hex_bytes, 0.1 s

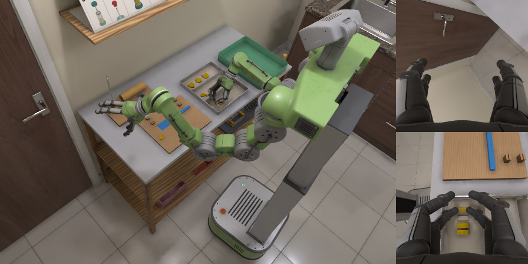R 199 1270 1145, -42 80 -42, -71 0 70, 25, tips 18 -20 146, 18 20 147, -18 16 148, -18 -15 148. L -256 972 743, -76 65 11, 63 76 -13, 126, tips 18 74 147, 18 -74 147, -18 -74 147, -18 74 147. Base. Camera 2190, 6 81 58, 100 -8 0

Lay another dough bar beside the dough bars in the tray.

78C7FF81E800800800CE4800800800800800800800800800800800800800800800800800800000800800800800800800800800800800800800800800800
